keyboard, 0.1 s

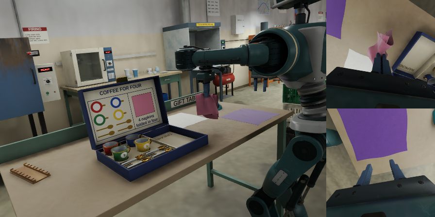R 591 305 1497, -8 99 -6, -63 -1 78, 50. L 209 254 1237, -1 100 1, -63 0 -78, 3. Base. Camera 449, -2 24 97, 100 10 0

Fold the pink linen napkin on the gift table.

L> a10 r1 s5 q4 x2
